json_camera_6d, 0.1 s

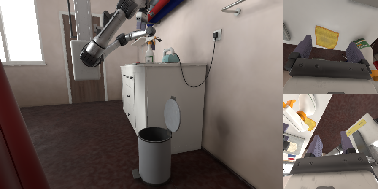R -6 -528 1152, -12 96 27, -52 17 -84, 52. L 94 -441 1420, 2 98 19, 26 17 -95, 94. Camera 834, -2 -98 -19
{"right": {"position": [-0.006, -0.528, 1.152], "rotation": [0.847, 0.242, -0.474, -0.518, 0.169, -0.839], "gripper": 0.052}, "left": {"position": [0.094, -0.441, 1.420], "rotation": [0.965, -0.067, 0.253, 0.261, 0.174, -0.949], "gripper": 0.094}}

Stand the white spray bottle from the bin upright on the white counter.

{"done": true}
